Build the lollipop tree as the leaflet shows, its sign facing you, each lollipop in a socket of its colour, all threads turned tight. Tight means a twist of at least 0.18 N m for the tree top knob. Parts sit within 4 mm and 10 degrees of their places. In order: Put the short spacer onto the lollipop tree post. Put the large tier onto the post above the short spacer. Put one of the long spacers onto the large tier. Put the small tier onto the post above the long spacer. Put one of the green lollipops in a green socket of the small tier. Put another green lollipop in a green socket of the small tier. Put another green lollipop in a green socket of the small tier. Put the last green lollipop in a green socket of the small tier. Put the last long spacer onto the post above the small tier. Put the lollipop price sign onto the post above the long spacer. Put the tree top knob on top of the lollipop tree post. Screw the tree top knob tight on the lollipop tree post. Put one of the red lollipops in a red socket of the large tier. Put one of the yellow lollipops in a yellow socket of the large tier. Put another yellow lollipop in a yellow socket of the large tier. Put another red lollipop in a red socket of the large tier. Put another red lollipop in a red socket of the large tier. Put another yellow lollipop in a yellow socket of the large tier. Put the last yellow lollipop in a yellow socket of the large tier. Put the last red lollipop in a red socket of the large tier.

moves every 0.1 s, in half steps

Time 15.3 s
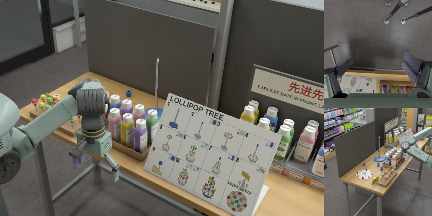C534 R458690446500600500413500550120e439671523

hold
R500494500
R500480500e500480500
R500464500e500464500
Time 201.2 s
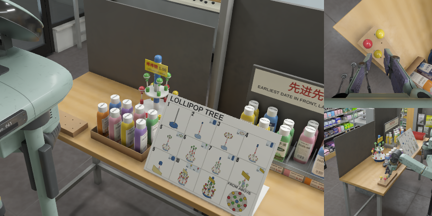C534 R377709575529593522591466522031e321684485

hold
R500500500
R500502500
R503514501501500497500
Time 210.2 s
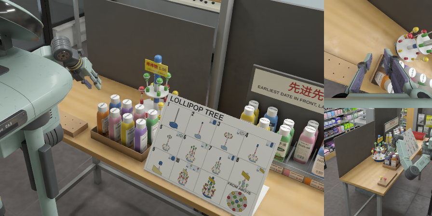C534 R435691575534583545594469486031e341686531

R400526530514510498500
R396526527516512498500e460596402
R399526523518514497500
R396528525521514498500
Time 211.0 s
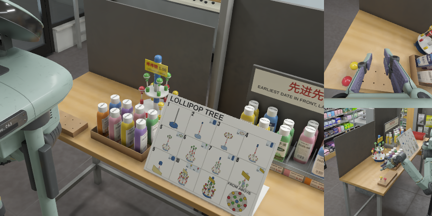C534 R389702586548565559587473459031e333723491

R408526524522508500500
R426522519518506501500
R451518513512504502500
R478522505
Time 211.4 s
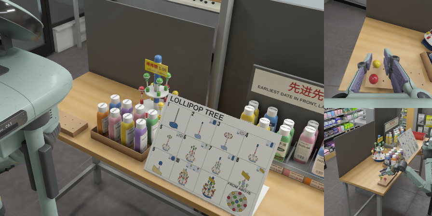C534 R375707590551558564585479452031e337731484

R497526499
R504514499500500500500
hold
R500500500
hold
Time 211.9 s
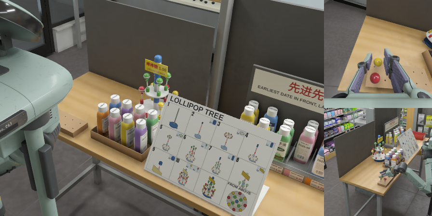C534 R375710590551558564585479452031e339734482

R502504499501500502500
R504516499503500503500
R506526498505500502500e528534495
R506530498503500503500e536540498
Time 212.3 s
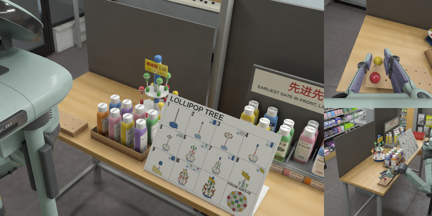C534 R376713590550557565585481451031e342737481

R506526498e533534502
R503518497
R501510497500500500487
R500502500
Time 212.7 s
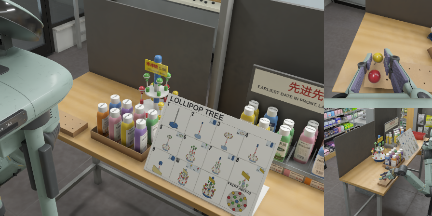C534 R377717589549557566585482451031e347742481

hold
hold
hold
hold
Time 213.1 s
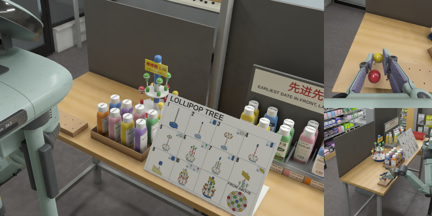C534 R377717589549557566585482451024e347742481

hold
R500476500500500500492
R500454500
R502450499
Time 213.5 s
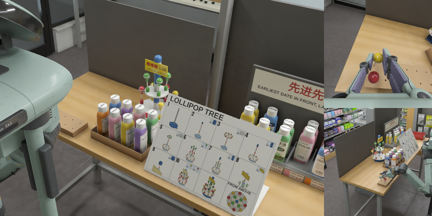C534 R377712589549557565586482451023e344739483

R509458501502504499500
R534472504503514497500
R560484504505524496500
R587488506507534495500
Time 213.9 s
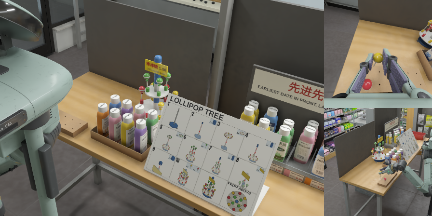C534 R384706590556555561580482443023e341735488

R604488507506542493500
R613488506503546492500
R610488505501544493500
R611488503500544496500
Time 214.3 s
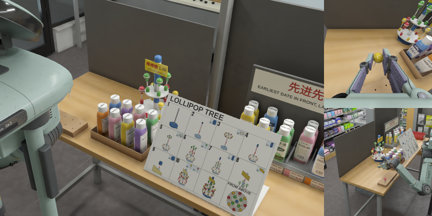C534 R408703591576551540556480419023e343732502

R611490503497544497500
R611490503496542500500
R613488502498542501500
R610490499498540501500
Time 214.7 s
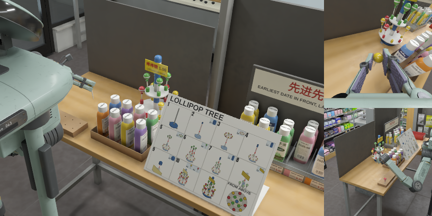C534 R433700592585552512526478406023e348724521

R608490495498540501500
R610492490499540503500
R610494484499540503500
R609496477501538502500
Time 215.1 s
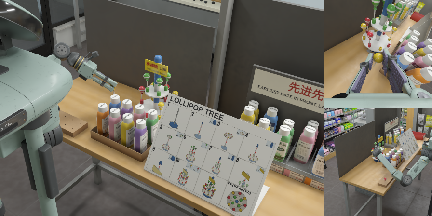C534 R457699589583553484496476403023e360716539

R604498473501536502500
R596500472499534503500
R586502472499532503500
R557508481501520502500
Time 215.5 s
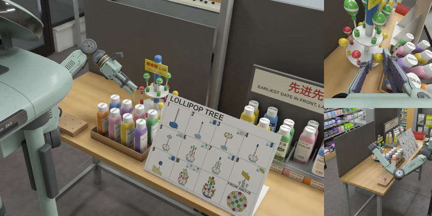C534 R479699583575555462471476407023e376709552

R529512491500510500500
hold
R502502499
R500500500
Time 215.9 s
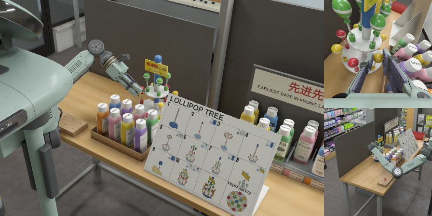C534 R482700582573555459467476409023e379709553

hold
R498502501501500502500
R498508501499500503500
R500514500497500503500
